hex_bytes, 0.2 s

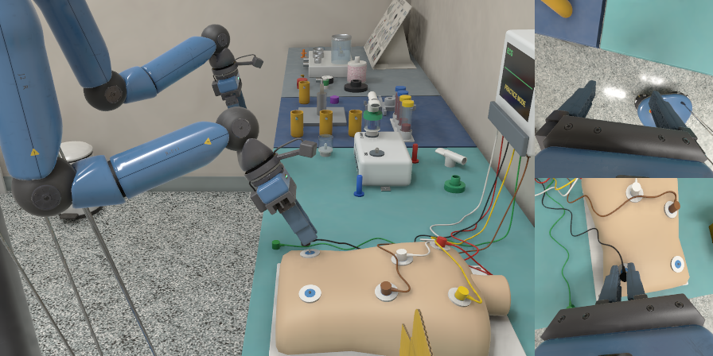R 54 518 845, 52 83 -20, -6 -20 -98, 15. L -90 509 1456, 24 97 5, -2 6 -100, 94. Base. Camera 633, -1 43 90, 100 3 0

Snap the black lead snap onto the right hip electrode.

8057F5874800800800FFC800800800800800800000800800800
